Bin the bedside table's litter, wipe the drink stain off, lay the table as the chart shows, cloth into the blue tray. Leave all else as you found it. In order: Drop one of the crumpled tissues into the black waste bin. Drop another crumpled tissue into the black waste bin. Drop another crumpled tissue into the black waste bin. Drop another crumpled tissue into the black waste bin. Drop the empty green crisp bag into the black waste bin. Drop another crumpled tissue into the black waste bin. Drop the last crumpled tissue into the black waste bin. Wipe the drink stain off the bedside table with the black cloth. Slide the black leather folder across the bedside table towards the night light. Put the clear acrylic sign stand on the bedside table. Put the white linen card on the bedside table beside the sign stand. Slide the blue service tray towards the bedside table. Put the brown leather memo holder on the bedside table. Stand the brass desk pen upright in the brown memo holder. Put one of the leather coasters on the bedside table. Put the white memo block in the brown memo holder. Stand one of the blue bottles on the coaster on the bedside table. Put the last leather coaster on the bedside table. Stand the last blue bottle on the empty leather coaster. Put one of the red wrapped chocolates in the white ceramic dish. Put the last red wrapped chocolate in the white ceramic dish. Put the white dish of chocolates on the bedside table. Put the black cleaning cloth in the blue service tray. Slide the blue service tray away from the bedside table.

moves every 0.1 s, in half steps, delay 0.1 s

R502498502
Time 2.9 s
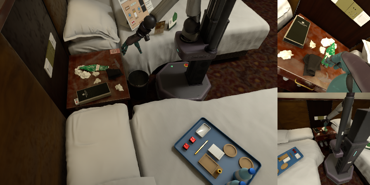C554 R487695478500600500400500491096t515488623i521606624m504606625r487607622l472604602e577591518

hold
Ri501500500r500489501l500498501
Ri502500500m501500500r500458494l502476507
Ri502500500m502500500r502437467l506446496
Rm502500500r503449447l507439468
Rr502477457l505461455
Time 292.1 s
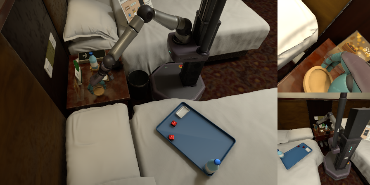C554 R426735430499600500409499459069t515503624i524587625m506587625r490543556l478542551e509635494

R482550509
R497530504
hold
hold
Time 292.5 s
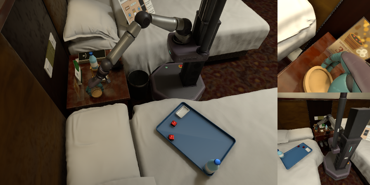C554 R422743432498600499408498461069t515503624i524587625m506587625r490543556l478542551e505643492

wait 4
R504496501
hold
hold
hold
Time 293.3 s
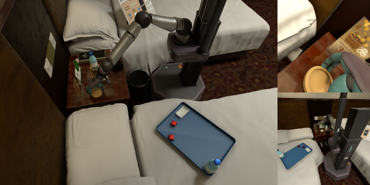C554 R423743432498600500408498461069t515503624i524587625m506587625r490543556l478542551e505643492

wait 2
R500500502500500498500
R500502502
R500504502t502513500i499493500
R502506502
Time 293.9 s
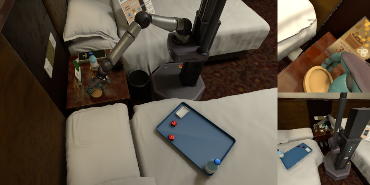C554 R422744431499600500408499461069t515503624i524587625m506587625r490543556l478542551e505643492

R502506502
R502508502
R502506502t501512500i499493500
R502506502t500506500i499497500m500498500
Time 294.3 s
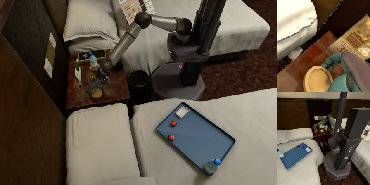C554 R422745432499600500408499461069t516503624i524587625m506587625r490543556l478542551e504644492

R502498502t500499500i500501500m500501500
Rt500498500i500503500m500503500
Rt500496500i500504500m500505500
Rt500491500i500511500m500511500r500498502l500499502
Rt499493500i500509500m500512500r500499504l500499503
Rt499497500i500505500m500511500r500498507l501497504
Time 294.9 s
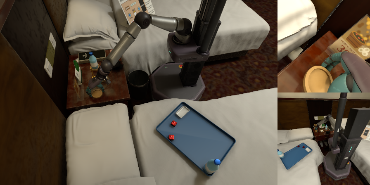C554 R422745432499600500408499461080t516498624i524593625m506592625r490543556l478541551e504644492

R502490500m500505500l501499505
R502464500m500499500r500500504
R504434499t500510500i500491500m500491500r500499504l500500504
R514404492498500500500t500514500i500488500m500488500
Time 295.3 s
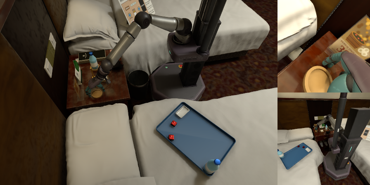C554 R423744432499600500408499461091t515495624i524599625m506602625r490541563l479539557e505643492

R530392479496498499500t500513500i500488500m500488500
R559406458493496497500t500506500i500495500m500488500
R587430441491494496500t500505500i500495500m500495500
R605458429489492494500i500496500m500495500
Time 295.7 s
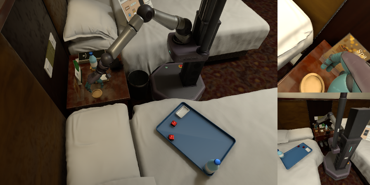C554 R426728429499600498408499460063t515509624i524586625m506587625r490540566l478539559e509633495

R613472422487492493500t500504500i500498500m500499500
R613482422487492493500t500501500i500499500
R615484420487492493500t500502500i500498500m500499500
R615484422487492495500t500500501i500499500
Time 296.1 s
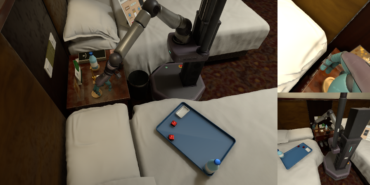C554 R444722416503600491410499456055t515512624i523582625m506583625r490540566l478539559e517625491

R615484420487492493500t500499500m500498500e544474470
R615484420487492493500t500499500e544478470
R615484422487492493500e544482470
R615484422487492493500
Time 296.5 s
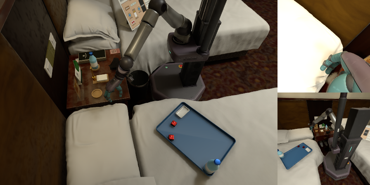C554 R461720404506599485412498453054t515512625i523581625m506582625r490540566l478539559e525620485

R615484422487492493500
R615484420487492493500
R615486420487492493500
R615484420487494493500
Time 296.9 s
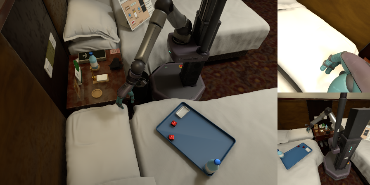C554 R482718388511597477414498448054t515512624i523581625m506581625r490540566l478539559e534617480

R615484420487494493500
R615484422489494494500
R615484422489494494500
R615484420487494493500
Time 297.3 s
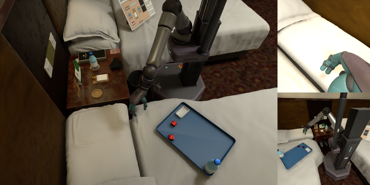C554 R501715375516594471416497446054t515512624i523581625m506581625r490540566l478539559e544616473

R615486420487494493500
R615486420487494493500
R615484422487494493500
R615484420487496493500
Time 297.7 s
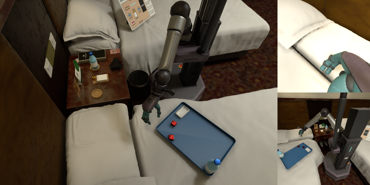C554 R520713361520592465418497443054t515512624i523581625m506581625r490540566l478539559e554617466

R615484420487496493500e554524462
R615486420487496493500e550528463
R613484422487496493500e548532462
R615486422487496491500e552536461
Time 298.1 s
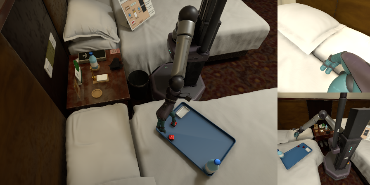C554 R539711347525588460419496441054t515512624i523581625m506581625r490540566l478539559e563621460

R615484420489496492500e552540461
R615486420489496492500
R613484420487496491500
R613486422487496493500
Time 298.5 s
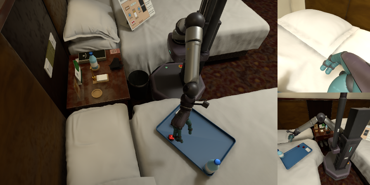C554 R558708334530584455420496440054t515512624i523581625m506581625r490540566l478539559e571627454

R613484422487496493500
R610486423487496493500
R601490430489496492500
R578502446491498494500
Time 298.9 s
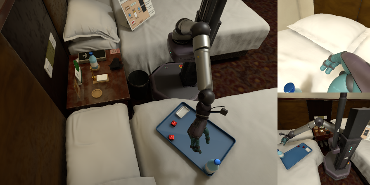C554 R577706320534580450422495438054t515512624i523581625m506581625r490540566l478539559e580636448

R553510465
R528510483496500497500
hold
hold
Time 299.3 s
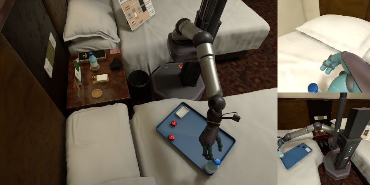C554 R588707312537577448422495437054t515512624i523581625m506581625r490540566l478539559e584646444

hold
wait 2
R497498504
hold
R497498504
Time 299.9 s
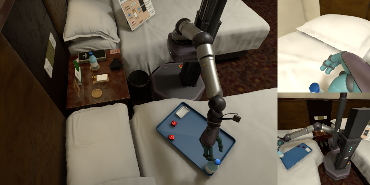C554 R589707312537576447422495437054t515512624i523581625m506581625r490540566l478539559e584646444

hold
hold
R505514497
R510530490500498502500t500505500i500495500m500495500
R516548483
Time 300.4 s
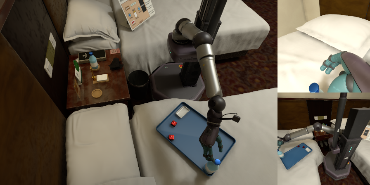C554 R589708312537576447422495437054t515512624i523581625m506581625r490540566l478539559e584646444

R516554481t500505500i500495500m500495500
R516550483498500500500i500499500m500499500
R510540488t500508499i500496499m500497499r500501499l501500499
R507524493t500502500i500498500m500499500r500501500l501500500
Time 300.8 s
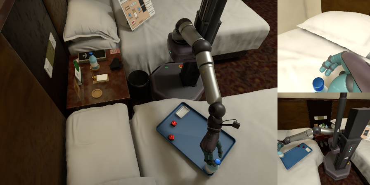C554 R591717308537577448423494437044t515517624i523576625m506576625r490540566l478539559e585656441

Rt500507499i500495499m500496499r500501498l500500499
Rt500497500i500501500m500501500r500500501l500500501
Rt500503500i500496500m500496500
Rt500502501
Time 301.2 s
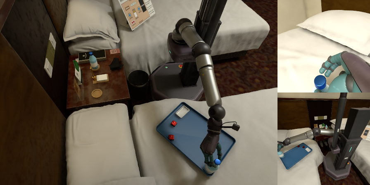C554 R592719308537576447423494437035t515522624i523572625m506573624r490541565l479539559e586661440

hold
Rt500504500i500496500m500496500
Rt500505500m500496501
Rt500505500i500496501m501496501
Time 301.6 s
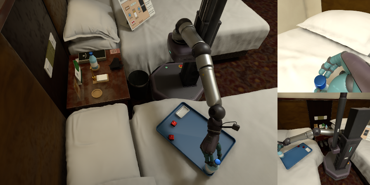C554 R592719308537576447423494437030t515525625i523569625m506570625r490540566l479539560e586661440

Rt499500500i500496500m501496500
Ri500501500m500494500
Rm500494500
Rt500503500i500499500m500499500
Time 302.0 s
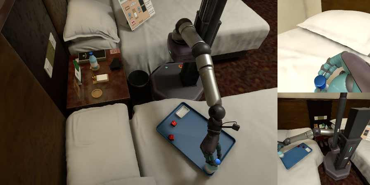C554 R592719308537576447423494437025t515525625i524566625m506564626r490540566l479539560e586660440

Rt501511498i500494499m500498498r500500499l500500499
Rt502517496i499491498m499495497r500500497l500500497
Rt502519494i499491497m499491496l501500497
Rt501515496i499492498m500492497r500500497
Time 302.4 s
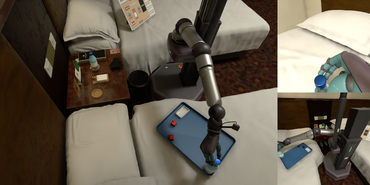C554 R592719308537576447423494437022t515528625i524565625m506564625r490540564l479539558e586660440

Rt501512497i499494499m500494498r500500497l501501497
Rr500500497
Rr500500497l500500498
Rr500500497l500500498
hold
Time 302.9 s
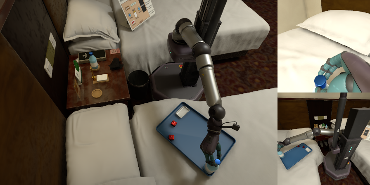C554 R592719308537576447423494437022t515528624i524565626m506564625r490540560l479540554e586660440

R500484502r500501497l500501498
R497456504
R483432515500502500500
R454416538500508500500t501513496i499493498m500493497r499501499l500501499
R423422561500514500500t501515495i499492497m500492496
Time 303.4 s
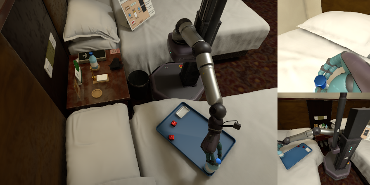C554 R591714308537576447423494437022t515528624i524565626m506564626r491541557l479541552e585657441

R402434577500518500500t502517495i499491497m500491496r499501499l500501499
R392444583500518500500r500502499
R390450587500518500500m499492497
R390452587500518500500e484416550
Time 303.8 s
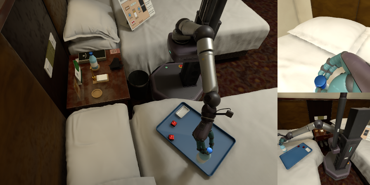C554 R577703318533576444417494444021t514528624i524564625m507564625r490542556l478542551e584636448

R390452587502520500500e482424552
R392452585502520500500e480432551
R392452585502520502500e482438550
R392454585500518502500
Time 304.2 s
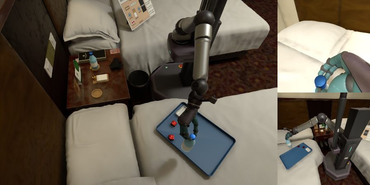C554 R558696332526576441412494453021t514528624i524564625m506563625r490543556l478542551e582622457

R390456585500518500500
R390458587500520500500
R390460585500520500500
R390464587500520500500
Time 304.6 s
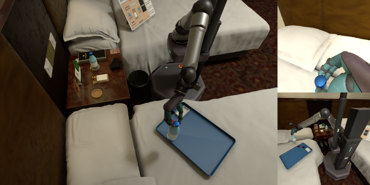C554 R540689346520576438407494463021t514528624i524564625m506563625r490543556l478542551e579613466

R390468587500520500500
R387472588502522500500
R389476589502522500500
R387480588500522500500
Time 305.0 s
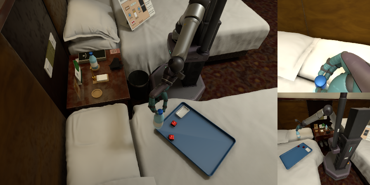C554 R521683360512576437404494474021t514528624i524564625m506563625r490543556l478542551e575607473

R387484588500522502500
R387488588500522502500
R387490588502522500500
R387494588500524500500
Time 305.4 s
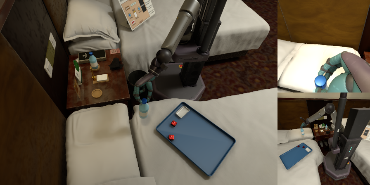C554 R502681374504577436401494487021t514528624i524564625m506563625r490543556l478542551e571604478

R387498588500524500500
R390502587500524502500
R388506586500524502500
R387510588500524500500
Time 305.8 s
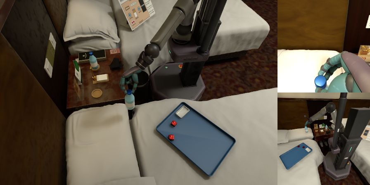C554 R483681388495577436400494500021t514528624i524564625m506563625r490543556l478542551e566603481

R387514588500524500500
R389516589500524500500
R390518587500524500500
R390518587500524500500
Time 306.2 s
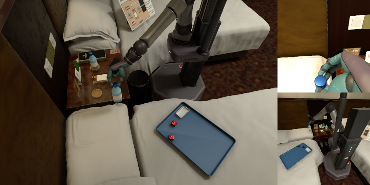C554 R463683403487577437401494514021t514528624i524564625m506563625r490543556l478542551e559604481

R390518587500524502500
R390520587502524502500e439524500
R390518587500524502500e435528502
R392524583500524500500
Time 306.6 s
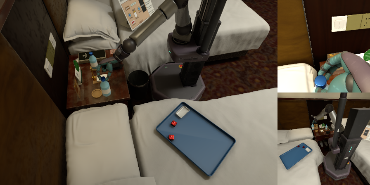C554 R444687417478577440404493527021t514528624i524564625m506563625r490543556l478542551e550607480

R399534578500522500500
R421552562500518500500
R447570543t504518495
R473578523500508502500
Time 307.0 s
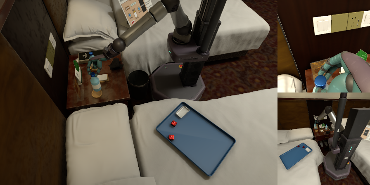C554 R429692428472577443408494538021t514528624i524564625m506563625r490543556l478542551e539613480

R490574512
R499556506
hold
R502510502500500500500
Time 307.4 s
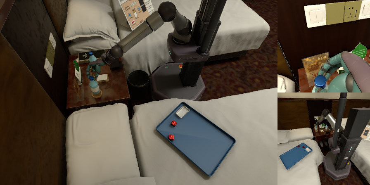C554 R423706432469577444409493542021t515528624i524564625m506563625r490543556l478542551e537621472

hold
hold
hold
hold
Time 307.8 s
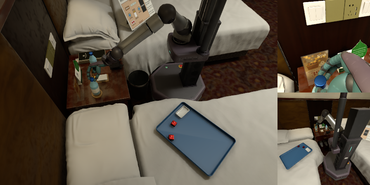C554 R423708432469577444409493542021t515528624i524564625m506563625r490543556l478542551e536623471

hold
R504496501
hold
hold
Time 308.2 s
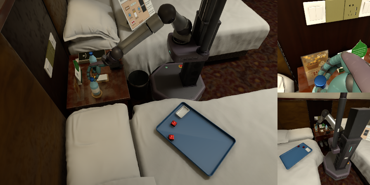C554 R423708432469577445409493542021t515528624i524564625m506563625r490543556l478542551e536623471

hold
Rt502517495i498491497m500493497
hold
hold
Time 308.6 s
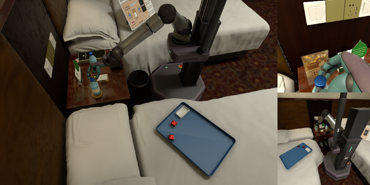C554 R423708432469577445409493542021t515528624i523564625m506563625r490543556l478542551e537623471

hold
R502498502498500502500
R501502504497500504500
R501504504
R502506502
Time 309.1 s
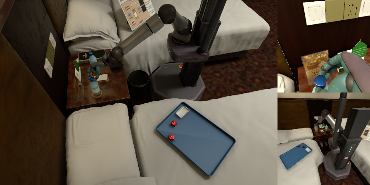C554 R423708432468577444409493542021t515527624i523564625m506563625r490543556l478542551e537623470

R502506502
R504508503
R504508501
R502506500
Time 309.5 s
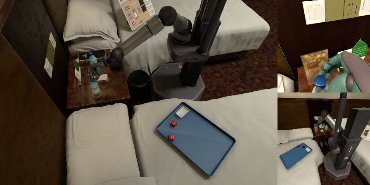C554 R423709433468576444409492542021t515527624i523564625m506563625r490543556l478542551e537625469

R502506502
R502506502
R502506502t501518495
R502508502t500509498i500496499m500497499
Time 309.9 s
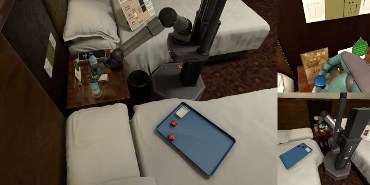C554 R423711432468576444409492542021t515527624i523564625m506563625r490543556l478542551e537626467

R502498502t499500500i500499500m500500501
Rt500498500i500502500m500502500
Rt500496500i499504500m500504500
Rt500490500i500511500m500512500r500499502l500499501
